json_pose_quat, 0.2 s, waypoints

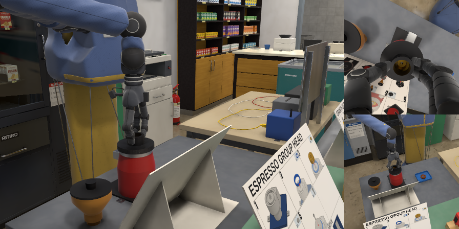R 727 -369 207, -1 0 -100, -51 86 1, 46, tips 0 -36 176, 15 33 178, -15 33 177. Base. Camera 1568 -1038 588, -68 68 -28, 71 71 0
{"arm": {"position": [0.727, -0.369, 0.207], "rotation": [0.003, 0.265, -0.964, -0.002], "gripper": 0.046, "thumb": [0.000, -0.036, 0.176], "index": [0.015, 0.033, 0.178], "middle": [-0.015, 0.033, 0.177]}, "base": [0.000, 0.000, 0.000]}

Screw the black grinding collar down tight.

{"arm": {"position": [0.728, -0.368, 0.208], "rotation": [0.002, 0.056, -0.998, -0.003], "gripper": 0.032, "thumb": [0.000, 0.007, 0.156], "index": [0.015, -0.004, 0.164], "middle": [-0.015, -0.003, 0.165]}}
